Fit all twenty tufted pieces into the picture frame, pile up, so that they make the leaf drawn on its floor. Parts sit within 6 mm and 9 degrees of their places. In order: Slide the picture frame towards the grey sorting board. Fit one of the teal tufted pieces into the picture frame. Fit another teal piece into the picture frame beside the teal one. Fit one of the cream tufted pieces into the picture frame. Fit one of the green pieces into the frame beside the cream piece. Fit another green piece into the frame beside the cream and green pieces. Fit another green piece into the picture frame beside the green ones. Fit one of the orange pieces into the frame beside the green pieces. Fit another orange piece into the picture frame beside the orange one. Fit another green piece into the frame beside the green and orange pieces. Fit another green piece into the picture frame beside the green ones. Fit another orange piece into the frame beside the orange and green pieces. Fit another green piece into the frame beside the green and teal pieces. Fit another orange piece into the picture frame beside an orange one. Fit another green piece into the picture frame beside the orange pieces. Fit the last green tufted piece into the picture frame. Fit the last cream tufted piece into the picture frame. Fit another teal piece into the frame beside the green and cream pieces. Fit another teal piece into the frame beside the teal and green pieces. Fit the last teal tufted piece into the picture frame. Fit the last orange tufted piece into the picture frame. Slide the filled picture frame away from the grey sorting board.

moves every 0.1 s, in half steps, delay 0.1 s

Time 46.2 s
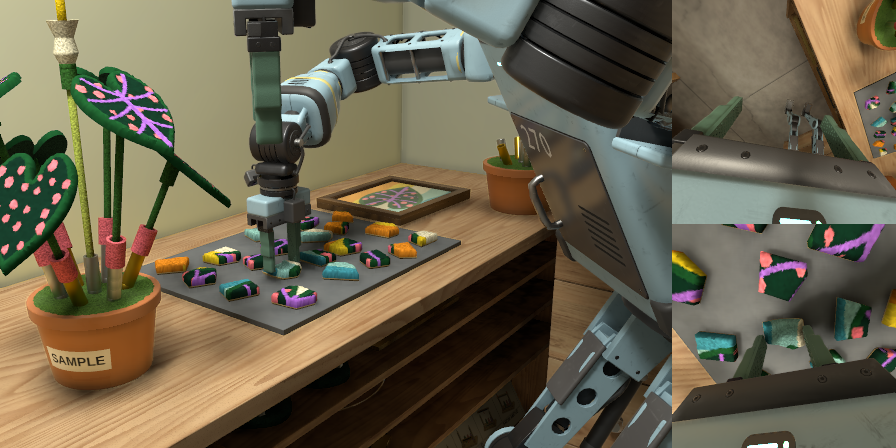C517 R475610553501600501564499577052e511528615 L483528413500600500488500599110e541506376

R500506500
R500498500
R500486500
R500474500
R500472500
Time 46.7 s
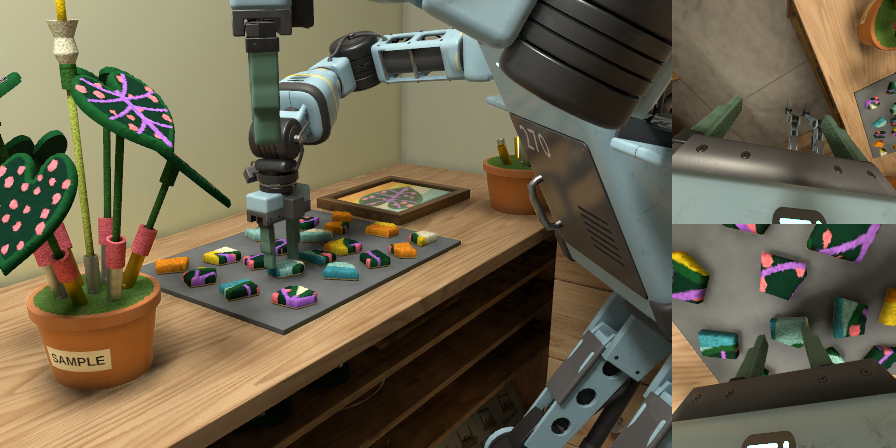C517 R475608553501600501564499577048e511527615 L482528413500600500488500599110e541506376

R500478500
hold
hold
hold
R500496500500500500531
R500492500
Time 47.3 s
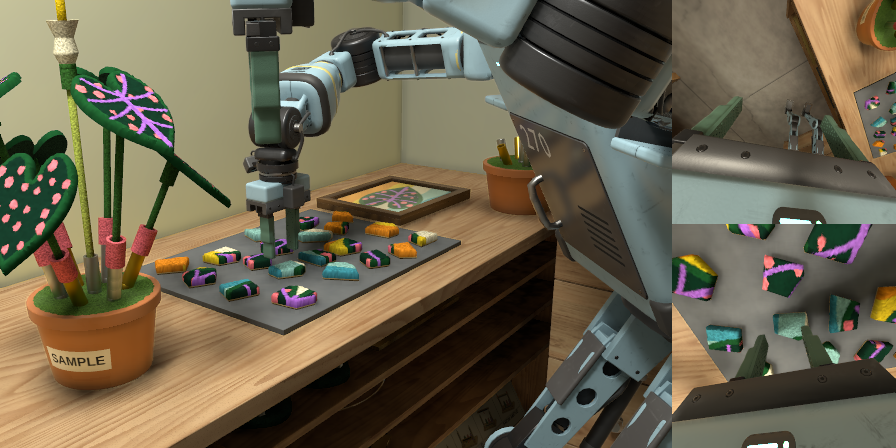C517 R475604553501600501564499577048e512526616 L482528413500600500488500599110e541506376

hold
hold
R500500500
hold
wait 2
R505502507500510500490
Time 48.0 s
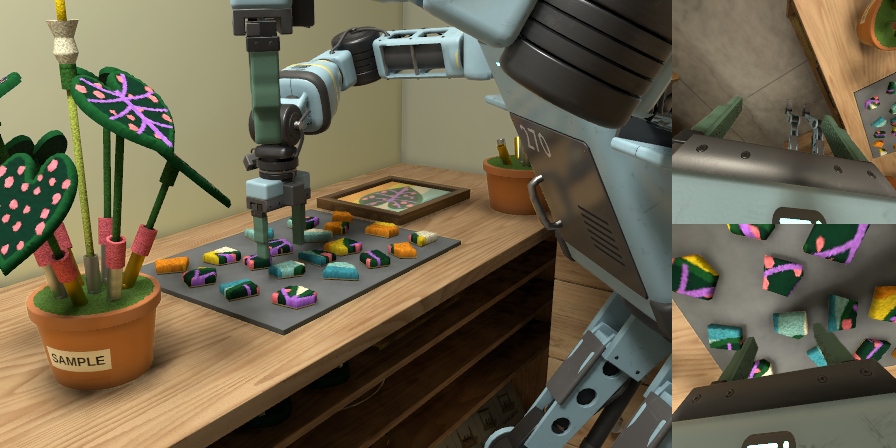C517 R475603553501600501564499577079e512525616 L483528413500600500488500599110e541506376

R509504511498520501500e509494511
R510506513498522501500
R506504510501518502500
R504504505500512500500
hold
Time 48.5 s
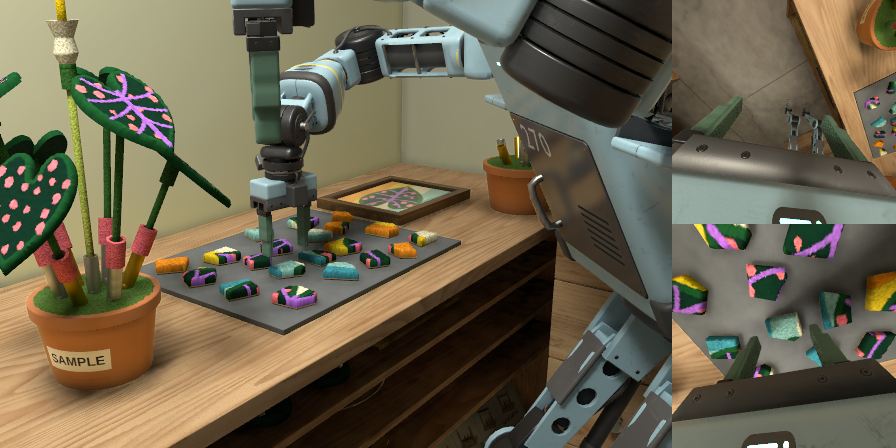C517 R477604555500600501575500566069e513525618 L483528413500600500488500599110e541506376

hold
hold
R500512500
R499526498500498500500
R500532500
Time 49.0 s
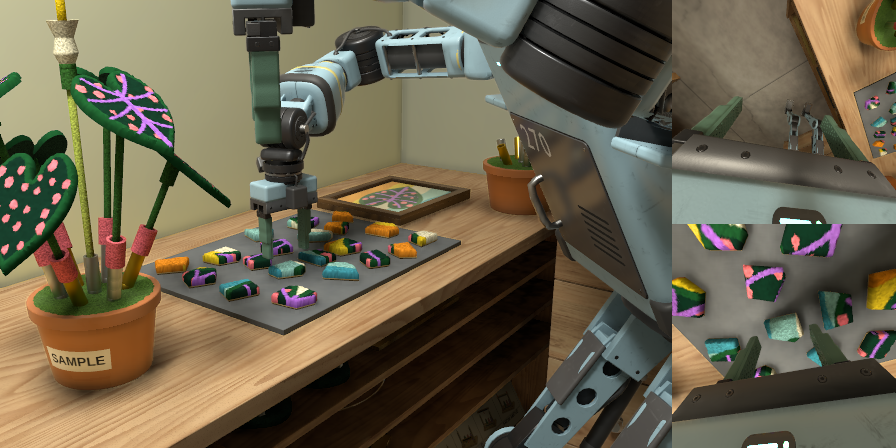C517 R477606555500600500575500566069e514525618 L483528413500600500488500599110e541506376

R500530500
R500522500
R500516500
hold
hold
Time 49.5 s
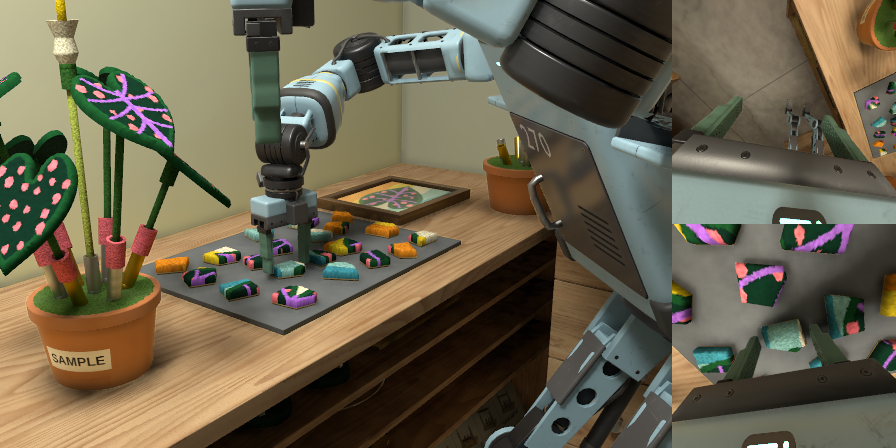C517 R477612555500600500575500566069e513528617 L483528413500600500488500599110e541506376

R500500500500500500480
hold
hold
hold
hold
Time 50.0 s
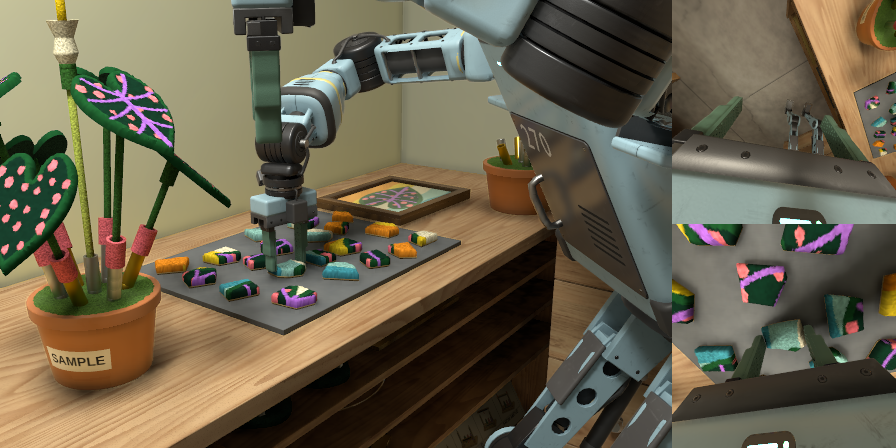C517 R477610555500600500575500566053e513528617 L483527413500600500488500599110e541506376

hold
hold
R502514499500500500496
R502512499
R502506499
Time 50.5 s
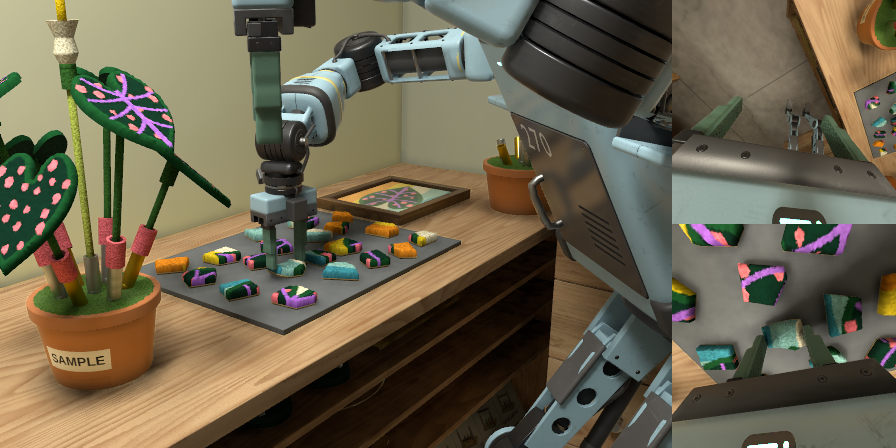C517 R477610555500600500575500566052e513528617 L483528413500600500488500599110e541506376

R502498499
R502486499
R502474499
R500472500
R500482500
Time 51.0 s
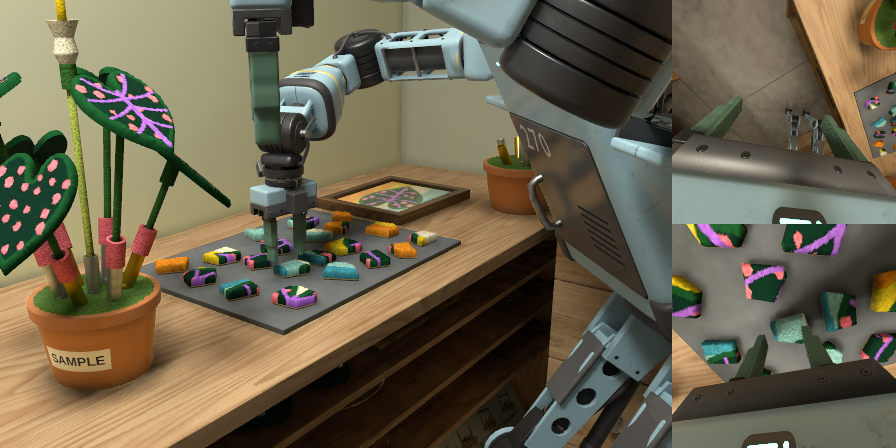C517 R477606555500600500575500566048e513527618 L483528413500600500488500599110e541506376

hold
R500498500
hold
R500500500500500500531
R500498500
R500494500
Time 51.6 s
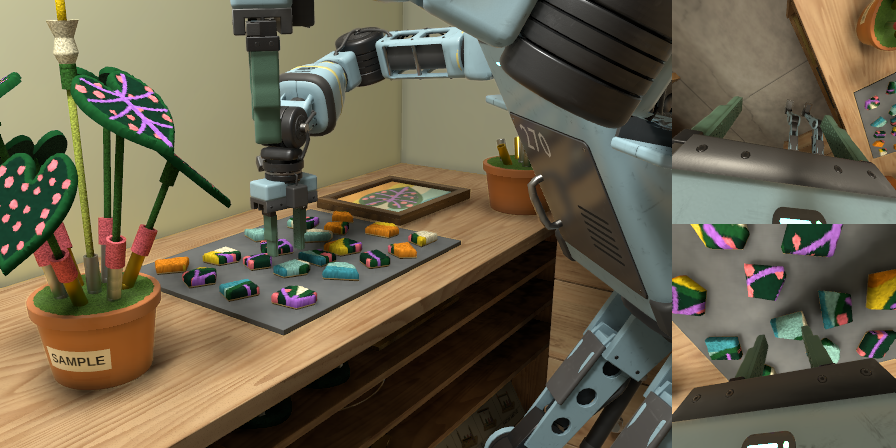C517 R477604555500600500575500566048e514526618 L483528413500600500488500599110e541506376

hold
R500498500
hold
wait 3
R507502506500496500490
R515504511500492500500
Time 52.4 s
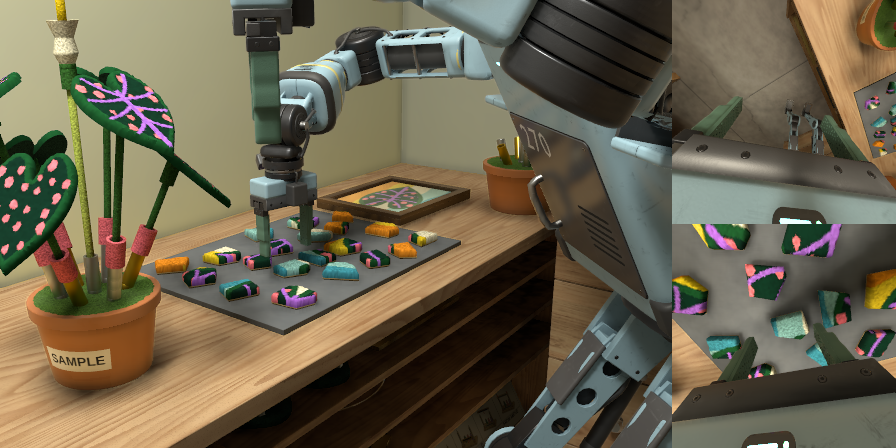C517 R477603555500600500575500567079e514525619 L483528413500600500488500599110e541506376

R513504510500492500500
hold
hold
hold
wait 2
R500512500
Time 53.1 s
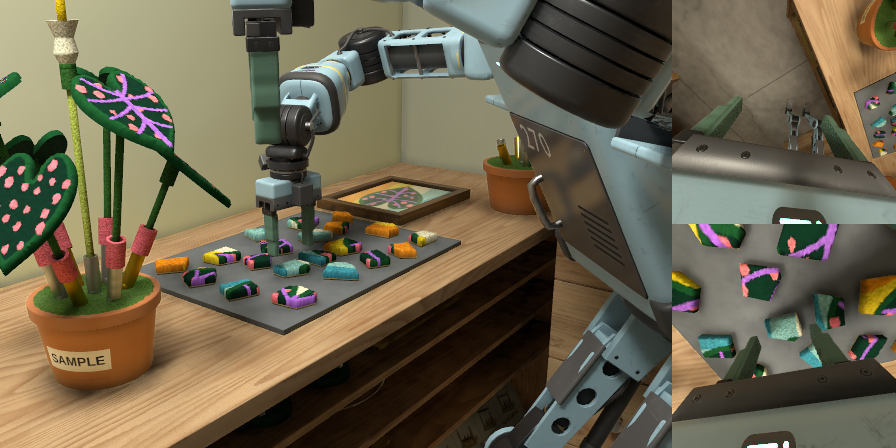C517 R479604557500600500572500570069e515525620 L482528413500600500488500599110e541506376

R502526499
R502534499
R500530500
R500522500
R499514498
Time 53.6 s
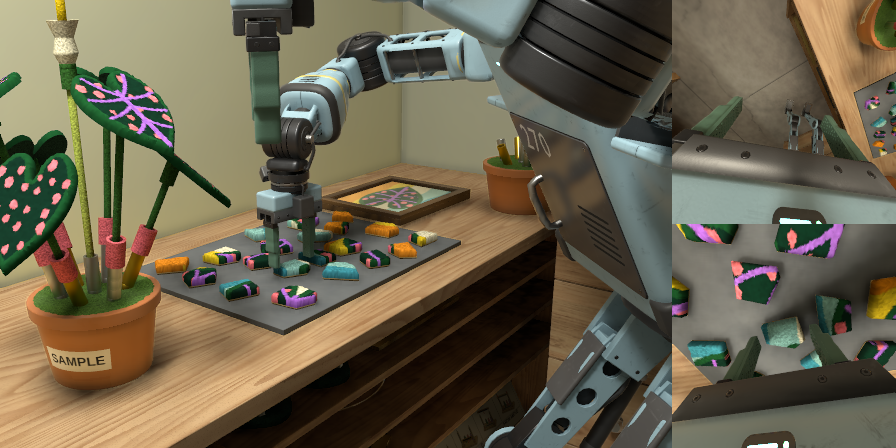C517 R479609557500600500572500570069e515528619 L482528413500600500488500599110e541506376

hold
R500502500
R500500500502502499479
hold
R500500500500500500500
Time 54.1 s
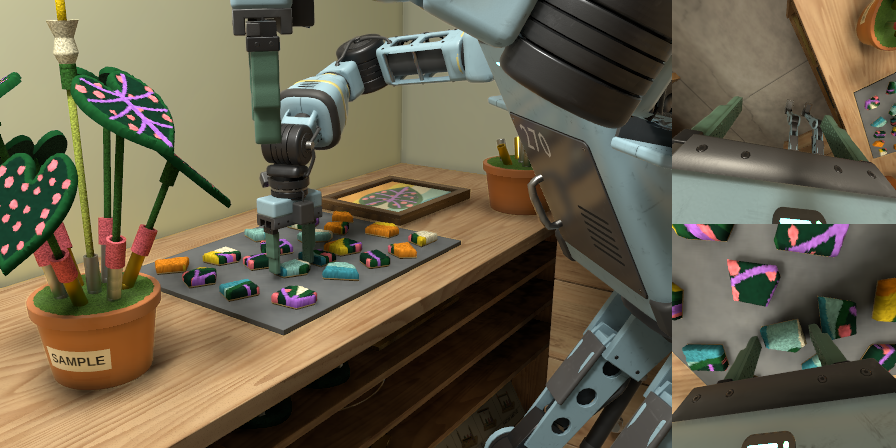C517 R479612557501600501572499569061e514529619 L483528413500600500488500599110e541506376

hold
hold
hold
hold
hold
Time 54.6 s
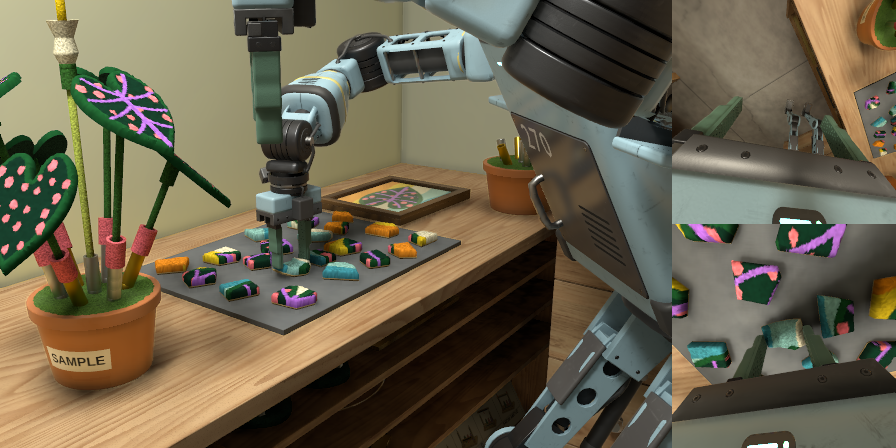C517 R479610557500600500572500569052e514529619 L483528413500600500488500599110e541506376

R501514502
R501506502
R501498502
R501486502
R503474501
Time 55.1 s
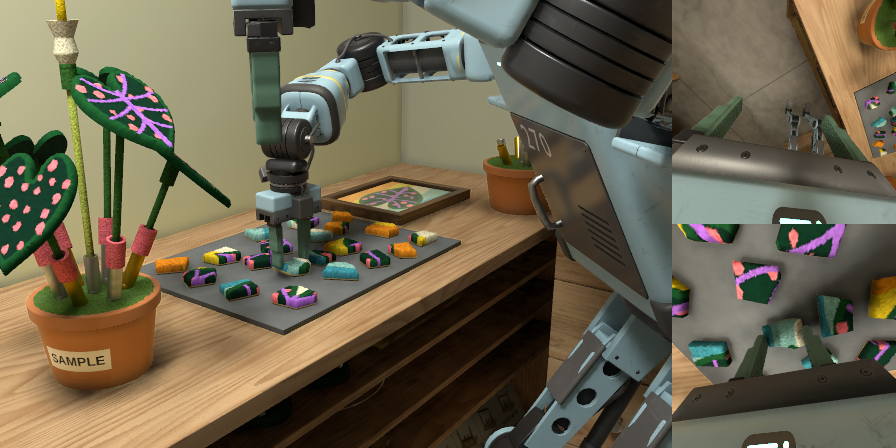C517 R479609557501600500572499569049e515528619 L483528413500600500488500599110e541506376

R500472500
R500482500
hold
hold
R500496500500500500531 L500500500
